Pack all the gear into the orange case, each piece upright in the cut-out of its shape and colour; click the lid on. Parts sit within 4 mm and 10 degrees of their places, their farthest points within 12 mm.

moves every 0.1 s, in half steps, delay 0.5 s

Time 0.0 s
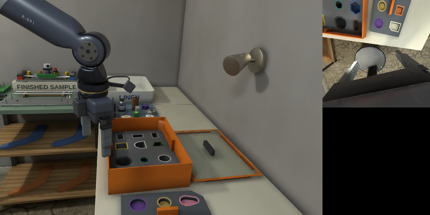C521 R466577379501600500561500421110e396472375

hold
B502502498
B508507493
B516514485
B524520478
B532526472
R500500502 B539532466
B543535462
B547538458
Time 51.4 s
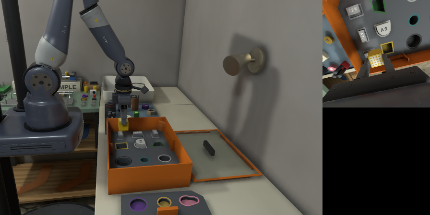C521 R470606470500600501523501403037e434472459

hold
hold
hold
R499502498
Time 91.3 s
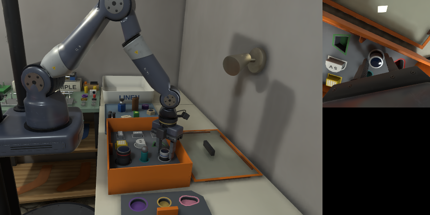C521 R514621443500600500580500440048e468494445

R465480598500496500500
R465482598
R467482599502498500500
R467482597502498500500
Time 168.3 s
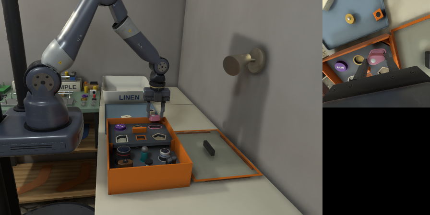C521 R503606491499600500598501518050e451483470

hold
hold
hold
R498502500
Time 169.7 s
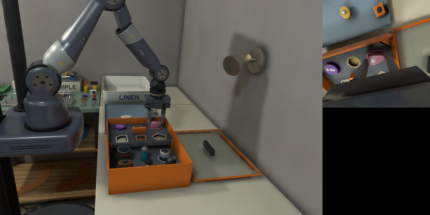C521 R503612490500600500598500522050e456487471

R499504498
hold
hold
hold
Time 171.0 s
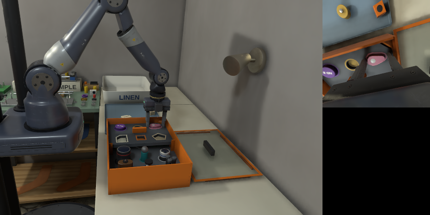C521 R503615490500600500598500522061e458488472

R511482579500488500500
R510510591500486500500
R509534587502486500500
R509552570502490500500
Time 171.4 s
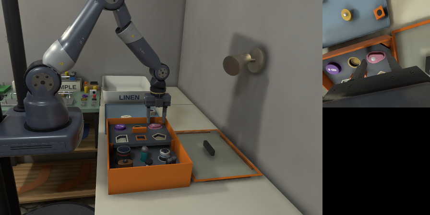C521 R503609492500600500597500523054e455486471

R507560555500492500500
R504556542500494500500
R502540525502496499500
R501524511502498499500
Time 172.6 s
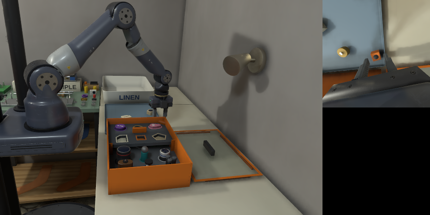C521 R508623522500600500593500538044e462502491

R496522499
R498520500
R499514498
R499506498
hold
R499498498500500500471
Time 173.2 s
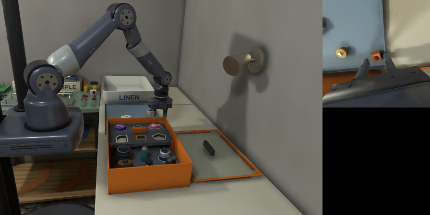C521 R507626523500600500592500538044e462503491

hold
hold
hold
hold
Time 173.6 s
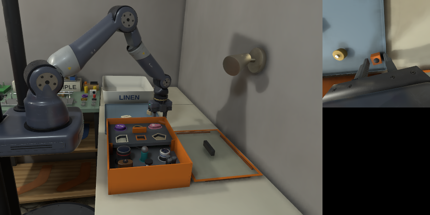C521 R507629523500600500592500538044e464505492

hold
R500496498
R500484498
R499464496
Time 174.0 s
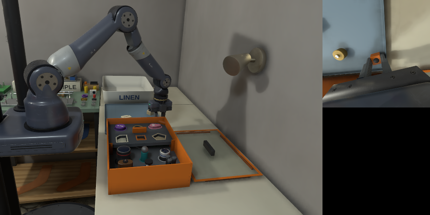C521 R507628522500600500592500538026e464505492

R494440484
R491422471500502500500
R486412457500504500500
R485412445500504500500
R481430435500506500500
R479450427500506500500
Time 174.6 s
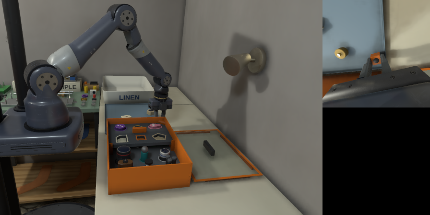C521 R507625522500600500592500538026e462502491

R476472414500508502500
R473490402500508502500
R470500398500508500500
R470502398500508500500
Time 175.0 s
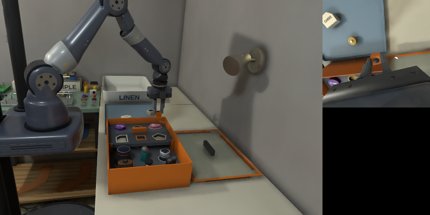C521 R505607514500600500593500536026e454489482

R470504398498508500500
R471508400498508500500
R475520411500508500500
R480532431500506500500
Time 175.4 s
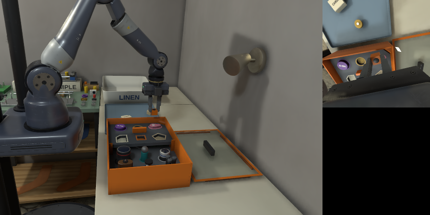C521 R499600496500600500595500531026e447481471

R486534455498504500500
R493528478
R496520491
R497512495
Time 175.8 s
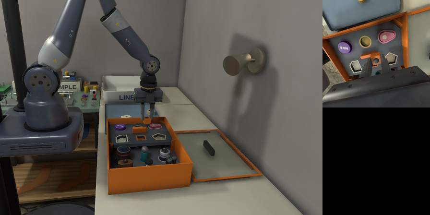C521 R493602473500600500597500525026e443476460

hold
hold
hold
R500500500
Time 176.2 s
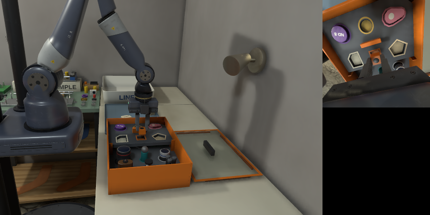C521 R490608463500600500598500522026e447478456

R498504500
R498508500
R498508500
R498508500
R498508500
R500508500
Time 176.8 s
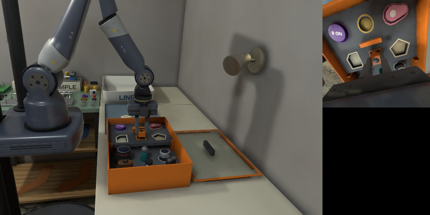C521 R489610462500600500598500522026e448479456

R500510500
R499510498
R499508498
R498506500
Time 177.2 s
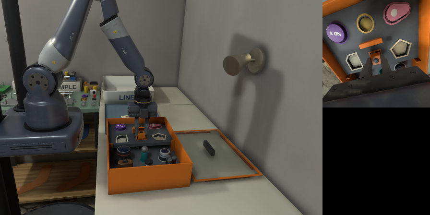C521 R489612463500600500598500522026e450480457

R500506500
hold
hold
R500500500
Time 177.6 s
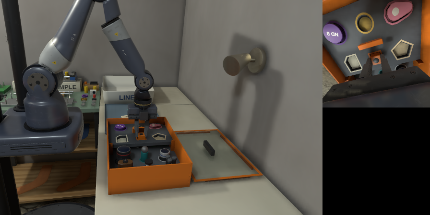C521 R489614463500600500598500522026e452481457

R500500500500502500511
hold
hold
hold
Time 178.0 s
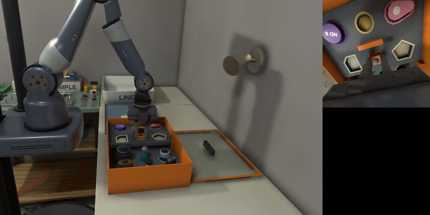C521 R489615463500600500598500522026e452481457

R498496500
R498484501
R498470508500502500500
R495462528500508500500
R493462554500516500511
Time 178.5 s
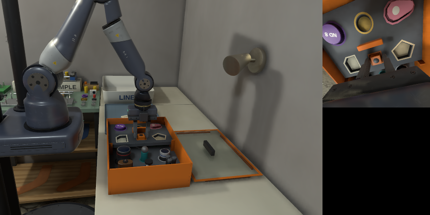C521 R489615463500600500598500521037e453482457

R488474580500522500500
R484486595500528500500
R484494603500530500500
R484496603502530500500
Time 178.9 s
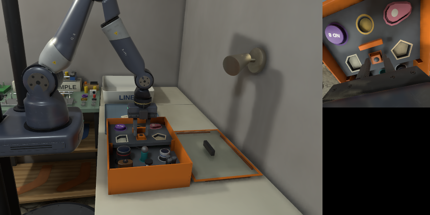C521 R489612463500600500598500520037e450480457

R484500605502530500500
R482506603502530500500
R484526595502530500500
R487546585500526500500
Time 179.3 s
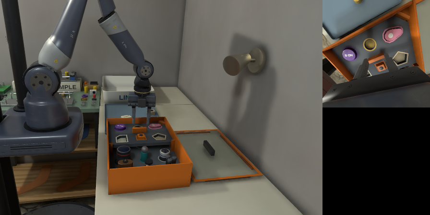C521 R487606480500600499600500505048e444477464

R490556574500522500500
R491554560502518499500
R493542537502512499500
R497530522502506500500
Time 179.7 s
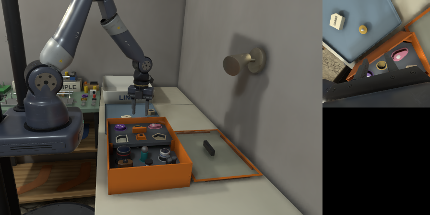C521 R484607503500600500598500482048e443480476

R498518510502504500500
R499510504
hold
hold
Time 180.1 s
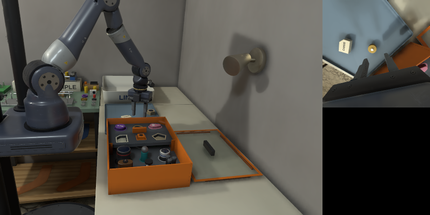C521 R482617519500600499594500466048e447488489

hold
R498512500
R498526500
R499530498
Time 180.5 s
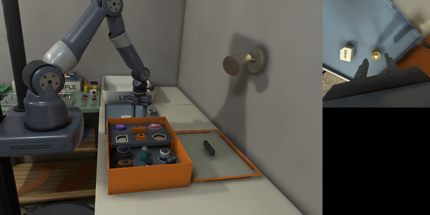C521 R481622523500600500592500462048e449492493

R500522498
R500512498
hold
hold
R499498498500500500471
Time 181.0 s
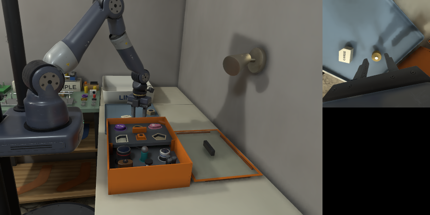C521 R481625523500600500592500462048e450494494

hold
hold
hold
hold
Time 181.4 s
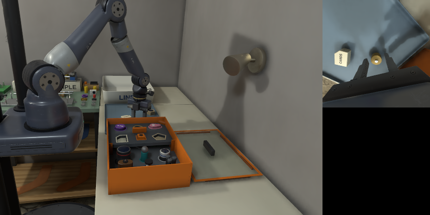C521 R481629523500600500593500462048e452496496

hold
R499496498
R499484498
R499466496
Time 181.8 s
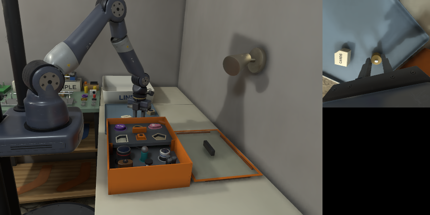C521 R481629523500600500593500462031e452496496

R502444484
R504428468
R504422450
R503422437
R505430429
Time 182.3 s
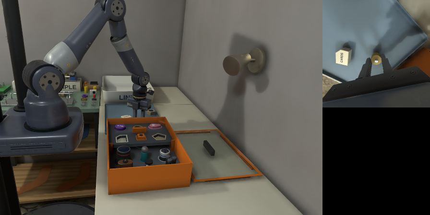C521 R481627523500600500593500462030e451495495

R506440425
R507464415
R506492409
R506518419
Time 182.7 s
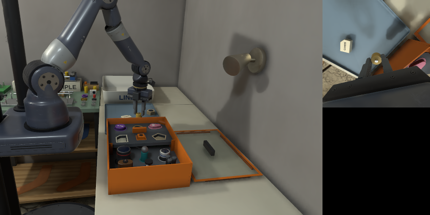C521 R482611515500600501593500462030e445485486

R505536439
R503538464
R501528482
R500516492
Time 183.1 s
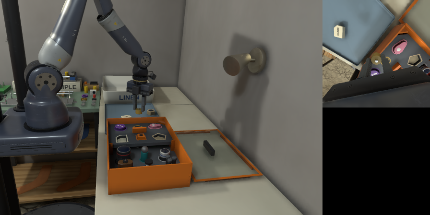C521 R483601498500600501593500462030e439477472

R499510496
hold
hold
hold
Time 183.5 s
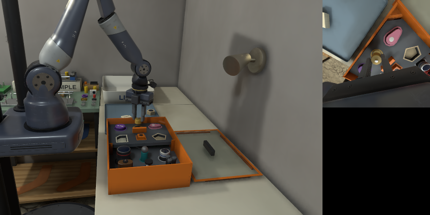C521 R484608486500600500593500462030e443478468

R500500500
R498504500
R498508500
R498508500
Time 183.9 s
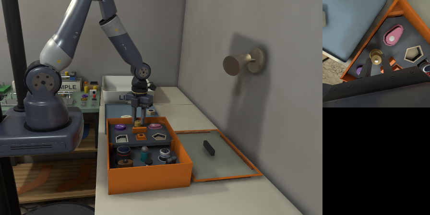C521 R484610486500600500593500462030e445479468

R498508500
R499508498
R499508498
R500508500
R500508500
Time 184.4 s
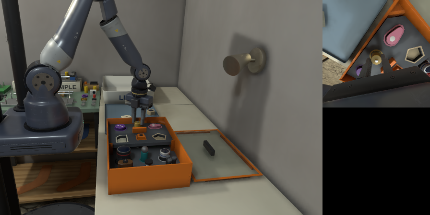C521 R484611486500600500593500462030e446480469

R500508500
R499506498
R499506498
hold
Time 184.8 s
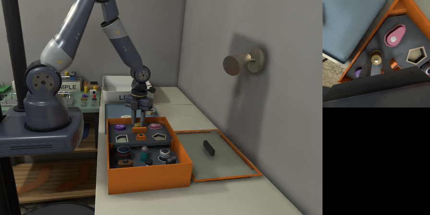C521 R484614486500600500593500462030e447481470

hold
hold
R498500500500500500511
hold
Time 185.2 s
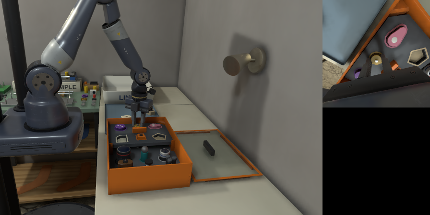C521 R484615486500600500593500462030e449482470

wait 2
R500496498
R500486500
R497472503500502500500
R491460518500506500500
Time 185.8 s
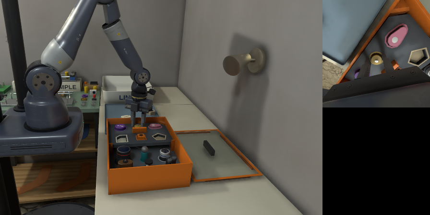C521 R484616486500600500593500462040e449482470

R485454535500512500510
R475468560500520500500
R467488580500526500500
R463502592500528500500
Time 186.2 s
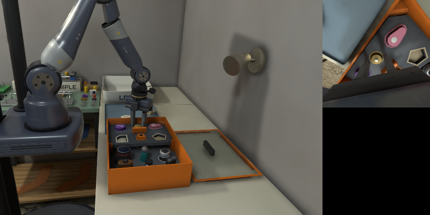C521 R484614486500600500592500462041e448481470

R463512592500528500500
R464526588502528500500
R465536584502528500500
R465542584500528500500
